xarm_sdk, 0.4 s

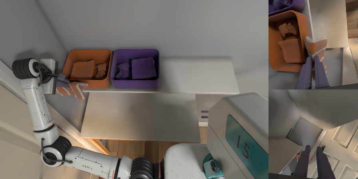R 406 -78 950, 8 98 -19, -93 1 -37, 18. L 405 596 1261, 37 0 -93, -93 0 -37, 8. Base. Camera -14 202 1923, 51 11 -86, 6 -99 -8
right.set_servo_cartesian([405.7, -78.3, 949.8, -116.9, 65.4, -29.5])
right.set_gripper_position(121)
left.set_servo_cartesian([404.6, 596.1, 1260.6, -158.1, -0.1, -90.1])
left.set_gripper_position(55)
base.move(0.0, 0.0, 0.0)

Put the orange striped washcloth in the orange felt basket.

right.set_servo_cartesian([403.6, -78.3, 950.8, -116.7, 65.2, -29.3])
left.set_servo_cartesian([401.5, 596.1, 1262.0, -157.8, -0.1, -90.1])
left.set_gripper_position(47)
base.move(10.7, 0.0, 0.0)
